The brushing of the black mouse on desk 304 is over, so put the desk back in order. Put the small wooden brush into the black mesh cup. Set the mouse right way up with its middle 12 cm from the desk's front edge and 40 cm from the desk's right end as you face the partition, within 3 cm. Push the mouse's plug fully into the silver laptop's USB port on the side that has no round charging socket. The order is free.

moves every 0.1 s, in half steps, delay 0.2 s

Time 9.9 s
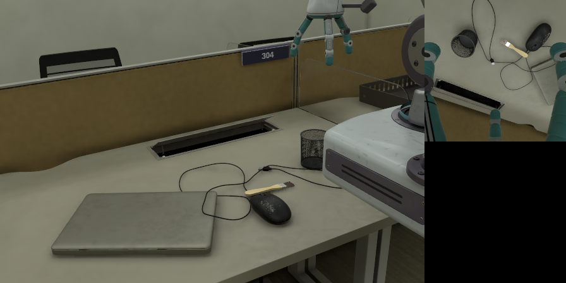C523 R557547472500600500409500458119t500431623i559534623m441534623e573464423

R503500500
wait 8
R500500500500502500500t500501500i499500500m501500500
R497510495500508500500t500512500i490494500m510494500
R491520489500516500500
R484532481500526500500t500511500i491495500m509495500
R478542476500534500500t500507499i497499499m503499499
R474552469500542500500i497498500m503498500
R468560467500548500500t500498500i497498500m503498500
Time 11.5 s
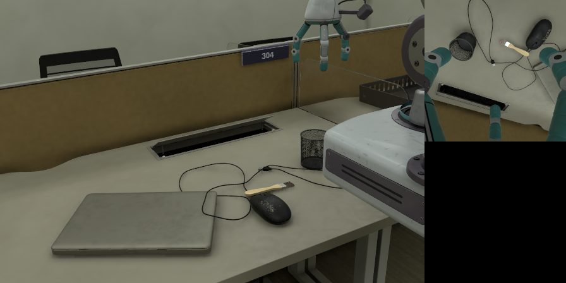C523 R554552469500600499405500470099t500444623i549528624m451528624e571465424

R464568462500554500500t500506502i484491501m516491501
R463572460500556500500t500500501i498499500m502499500
R461574459502558501500t500511500i486492499m514492499
R461572459502560501500t500498499i506503499m494503499
R461572459500560500500
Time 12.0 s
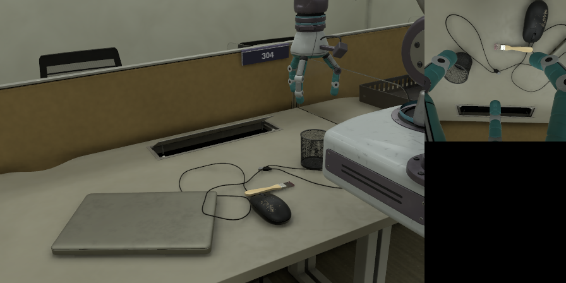C523 R546566461500600499400501509081t500449624i540523624m460523624e565468427

R463572460500560500500
R463574460502558501500
R463572460502558501500
R464568462502556501500
R467562464500552500500
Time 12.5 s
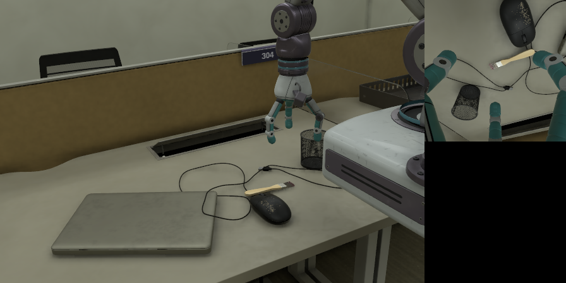C523 R535587450500600500421500561091t500447623i545526623m455526623e548479433

R472554468500544500500
R475546474502538501500
R483536480502530501500
R489526485502520501500
R495512490500510500500
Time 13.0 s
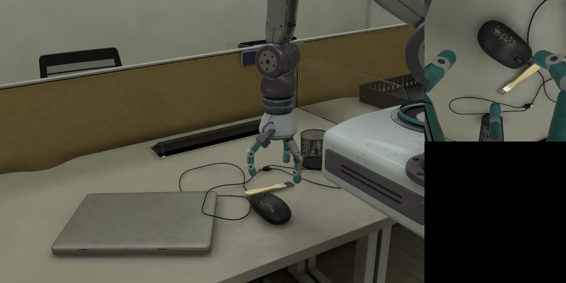C523 R528600442500600500448500586091t500447623i545526623m455526623e538487433

R500504497500504500500
hold
hold
hold
hold
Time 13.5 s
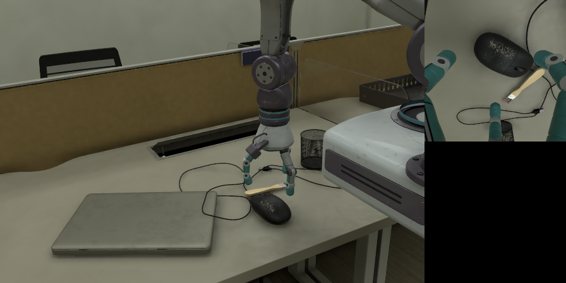C523 R526604440500600500457500590091t500447623i545526623m455526623e535491433

hold
R503498500
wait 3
R503516500
R503534500
R502548501
R500554503
R502556501
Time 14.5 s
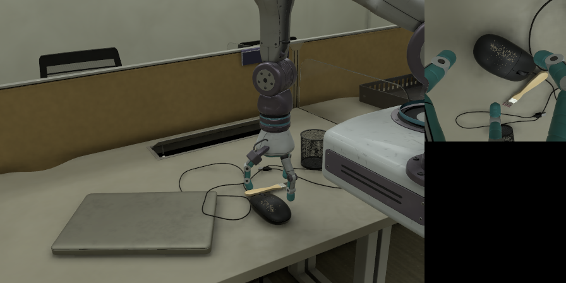C523 R526609440500600500457500590091t500447623i545526623m455526623e532496435

R503554500
R503546500
R503536500
R501520498
hold
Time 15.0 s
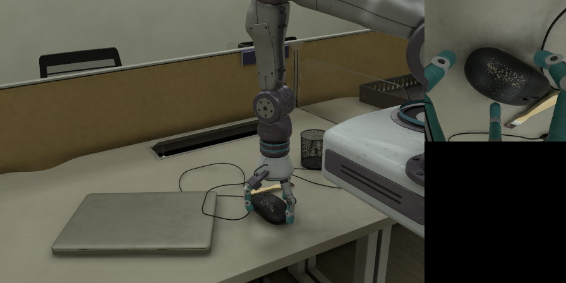C523 R526621441500600500457500590091t500447623i545526623m455526623e529506438

hold
Rt500507500i495497500m505497500
Rt500513497i490494498m510494498
Ri490494497m510494497
Rt500508496i490495494m510495494
Rt500505496
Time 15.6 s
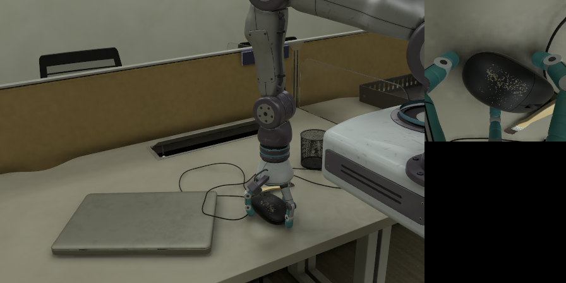C523 R526623440500600500457500590081t500453623i541524623m459524623e528509439

Rt500506498i495497501m505497501
Rt500511497i489494501m511494501
Rt500514497i483490499m517490499
R503496500i481489497m519489497
R502486501t500511497i481489496m519489496
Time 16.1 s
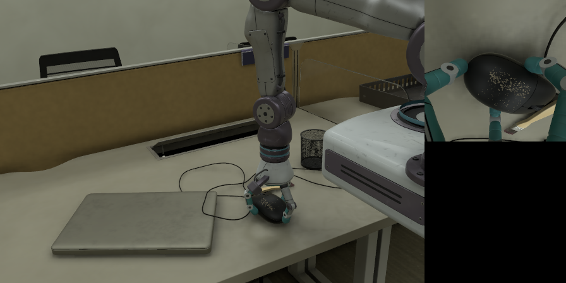C523 R526623440500600500457500590065t500463618i535520621m465520621e528509439

R502478501t500507498i480489495m520489495
R503482500t500505499i480490495m520490495
Ri481491495m520490495
Ri481491495m519491495
Ri480492495m520491495
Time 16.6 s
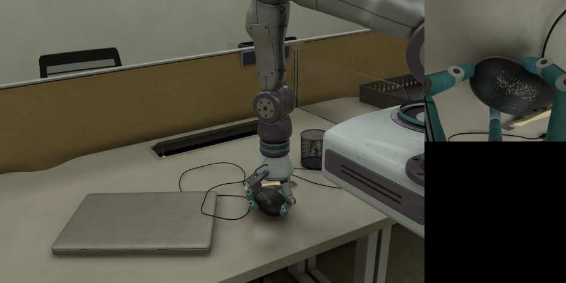C523 R526620441500600500457500590059t500469617i534520621m466520621e529506438

Ri480492495m520492495
Ri480492495m520492495
Ri480493495m520492495
Ri480493494m521493494
Ri480493494m521493494
Ri480494495m520494495
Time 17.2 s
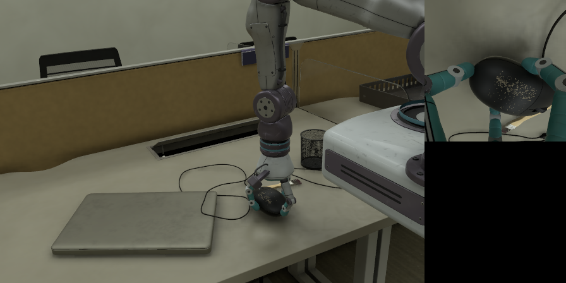C523 R526620440500600500457500590058t500469618i533519621m467519621e529506438

Rt500504499i481495495m519495495
R503498500i480495495m520494495
R516498503i480494494m521494494
R531498503i480495494m521494494
R549498508i480495495m520494495
R559498508t500504499i481496495m519495495
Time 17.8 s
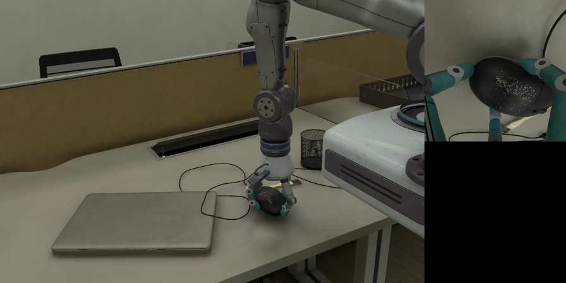C523 R528620441500600500457500590057t500468618i532518620m468519621e530506440

R562498508i480495495m520495495
R559498508t500503500i480495495m520495495
R547502506i480495495m520495495
R536508504i480496495m520495495
R521514503i481496495m520495495
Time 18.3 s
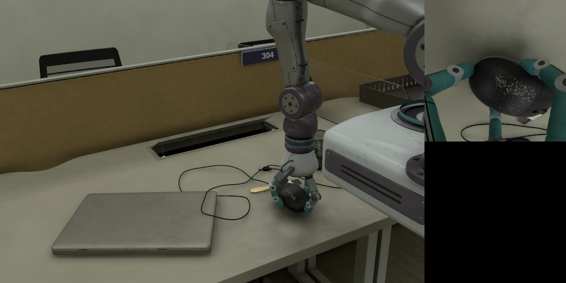C523 R541620443500600500457500590056t500468618i531518620m469518620e538506448

R511516502t500503499i486495497m514495497
R504512501t500501499i495499499m505499499
Rt500499501i501500501m499500501
Rt500497504i502501503m497501503
Rt500495505i504502503m496502503
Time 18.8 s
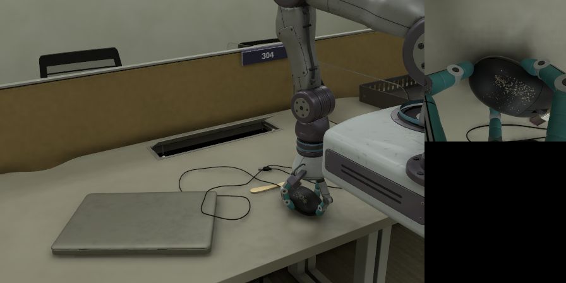C523 R545623444500600500457500590057t500467618i532518620m468519621e540510451

Rt500488504i509505502m491505502
Rt500488502i511506501m490506501
Rt500490500i507504500m494504500
Rt500494499
hold
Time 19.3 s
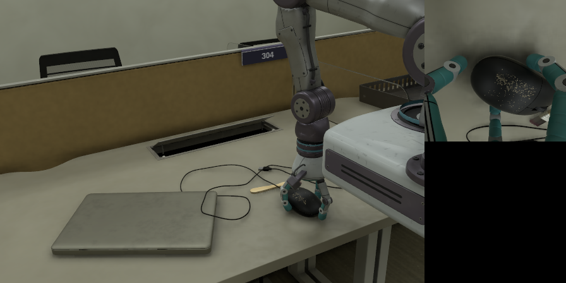C523 R545623444500600500457500590081t500455624i542524624m458524624e540509451

Rt500498500
hold
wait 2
R501480498
R501460498
R500438503
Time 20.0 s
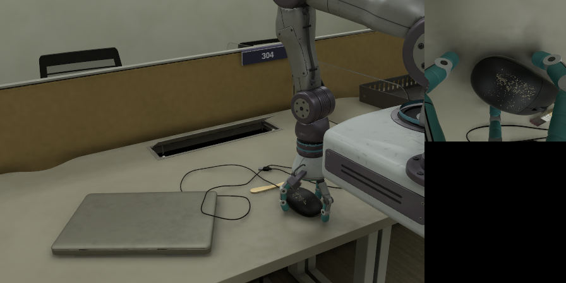C523 R545623443500600500457500590086t500450623i543525624m457525624e540508450

R492430509500496500500t500506500i496498500m504498500
R469442534500484500500t500513495i491495496m509495496
R442466558500474500500i490494495m509495495
R425486575500468500500t500508495i490494492m510494492
R422498578500466500500t500504495i495497495m505497495
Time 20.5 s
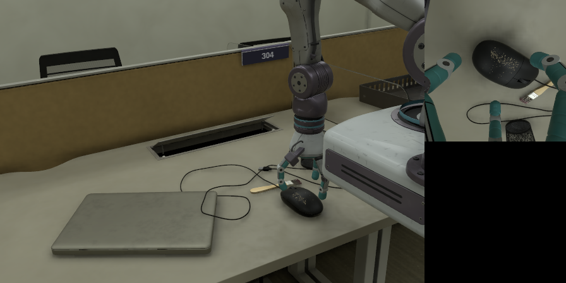C523 R541609448500600500451500587072t500459621i538522622m463522622e543494444

R429502571500468500500t500502499i498499500m502499500
R441502560502472501500t500505498i494497500m506497500
R455500546502480501500t500501500i500500499m500500499
R467500532502486501500t500501501i494497497m506497497
R482500518502492501500t500505500i491495495m509495495
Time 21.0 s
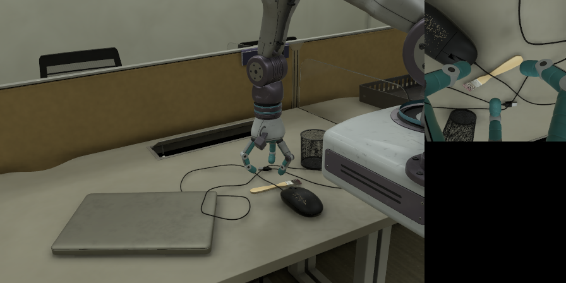C523 R523608465500600500430501571053t500467616i529517617m471517618e539500446

Rt500499499i502501499m498501499
hold
hold
R500512497t500502498i499499497m501499497
R497528497t500504495
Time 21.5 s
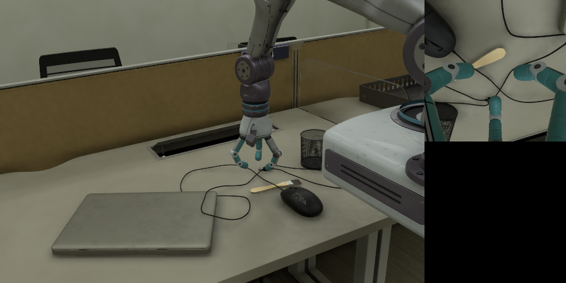C523 R520608468500600500426500568049t500467616i527515614m473515615e538502446

R494542498500502500500t500504496
R493546496t500503498i497498499m503498499
R495542496i497498499m503498499
R498534496i496498500m504498500
R500528497t500498501i498499499m502499499
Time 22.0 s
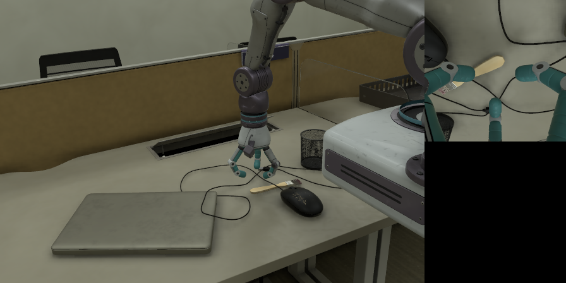C523 R518616468500600500427500568046t500470611i526515612m474515612e536508447

R501528498t500502500i495497498m505497498
R503524500t500503499i499499499m501499499
R503520500t500507497i495497498m505497498
R503512500t500503499i501500501m499500501
Rt500502499i497498499m503498499
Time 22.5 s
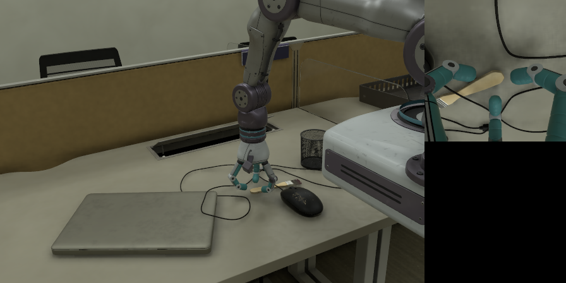C523 R518624467500600500427500568037t500472612i521512610m479512610e534515448

Rt500500501i502501501m498501501
Ri502501501
hold
R500500500t500501500i498499500m502499500
R500502500t500504499i494497498m505497498
R502504501t500502500i498499500m501499500
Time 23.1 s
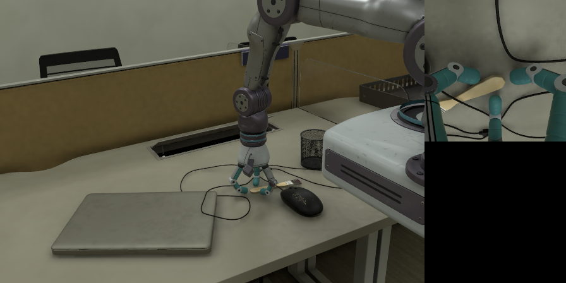C523 R518625467500600500427500568035t500475611i521512611m479512611e534517449

R503506503t500500501i501501501
hold
R503502500t500499500m498501501
hold
Rt500505500i496497500m504498501
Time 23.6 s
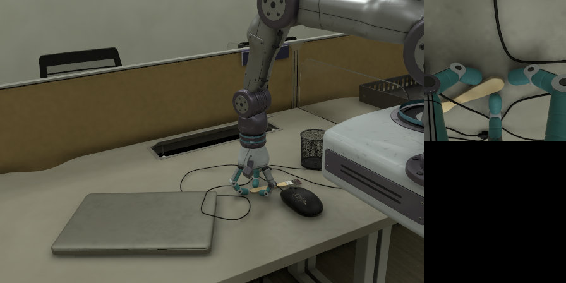C523 R518627468500600500427500568031t500477611i519511611m481511610e534518449

hold
Rt500505500
Rt500504500i495497500m505497500
Ri495497500m505497500
Rt500501500m503498500
Rt500498499m500500499
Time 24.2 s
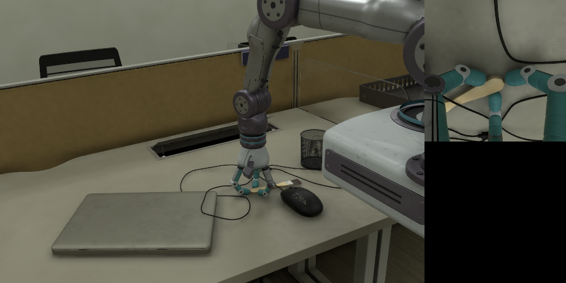C523 R518627468500600500427500568021t500482611i515509611m485509612e534518449

Rt500502498i497498497m505497497
R501500498t500505497i494496495m508495495
Rt500507496i493496494m509495494
Ri494497496
Ri495497497m509494494
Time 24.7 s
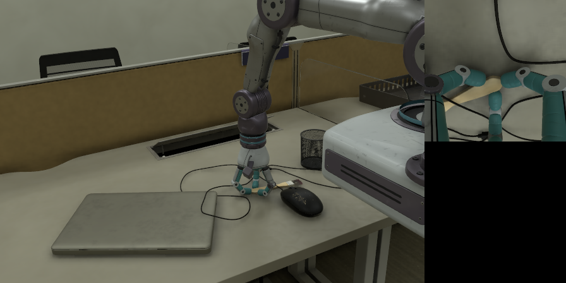C523 R518627468500600500427500568018t500482611i512507610m486508611e534518449

R501498498i496497498m509494494
R497494497i496497498m509494494
R490490497
R484488494i497497498m509493494
R478488492i497497498m508493493
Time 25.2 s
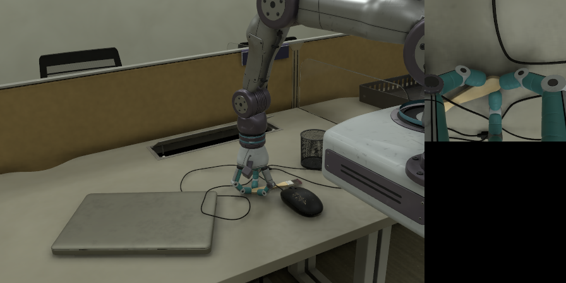C523 R517626467500600500427500568017t500482611i511506610m486508612e534518449

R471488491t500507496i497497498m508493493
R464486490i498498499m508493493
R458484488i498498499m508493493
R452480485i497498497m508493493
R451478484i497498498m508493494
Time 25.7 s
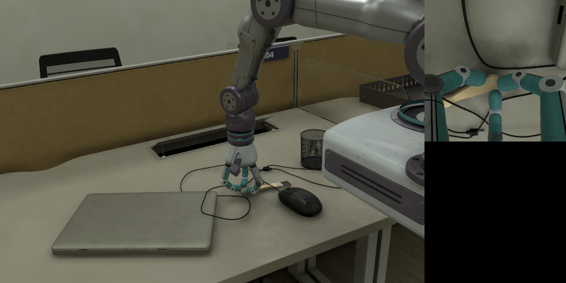C523 R509623465500600500427500568015t500482611i508505608m486508611e531517445

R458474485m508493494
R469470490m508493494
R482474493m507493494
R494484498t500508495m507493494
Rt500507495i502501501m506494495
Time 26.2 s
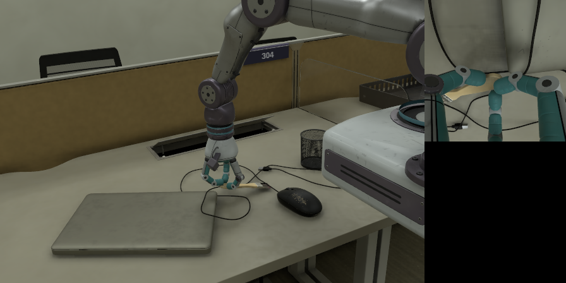C523 R499617462500600500427500568013t500482612i505503606m486508611e527515440

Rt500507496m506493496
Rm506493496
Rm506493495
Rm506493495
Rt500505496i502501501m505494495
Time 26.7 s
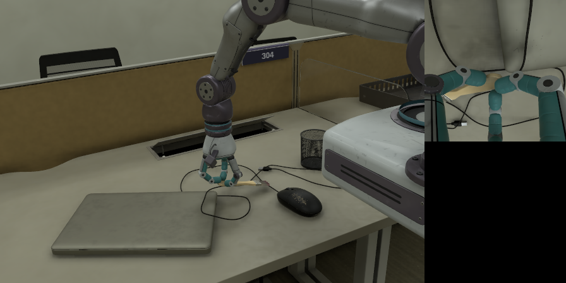C523 R498616462500600500427500568014t500482611i506504607m486508612e526514439

R506492502502504501500t500504497i503502502m504495497
R512482508502510504500m504495497
R521468513505516507500m503495497
R530454518508520509500m503495497
R537442521510526513500i499500500m504495496
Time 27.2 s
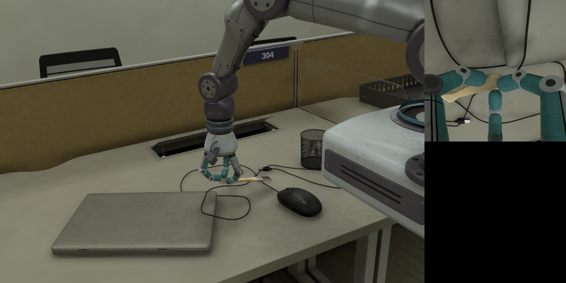C523 R500614463499600501430498572016t500482611i508505608m486508612e527513440

R543434526511530515500t500505497i498499499m505494495
R548430530511532515500m506493495
R548428533511534515500m506493495
R548430533511536518500t500506497i498499499m507493495
R549434532511534518500t500507496i498499499m507492494
